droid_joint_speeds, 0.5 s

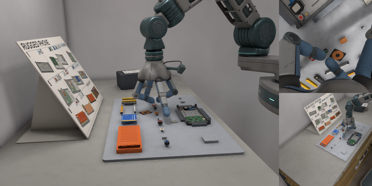R joints 48 -75 36 94 0 50 11, 548 72 22, 0 -1 -100, 96 28 0, 5, tips 0 -12 127, 124 0 138, 0 12 128, -124 0 138. Torso joints 536. Camera 524 933 286, 9 -97 -24, -100 -8 -4

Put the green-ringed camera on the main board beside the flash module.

[-0.01, 0.00, 0.06, 0.01, 0.00, -0.07, 0.00, 0.96, 0.000, 0.000, 0.000, 0.000, 0.000, 0.000, 0.000, 0.000, 0.000, 0.000, 0.000, 0.000, 0.000]
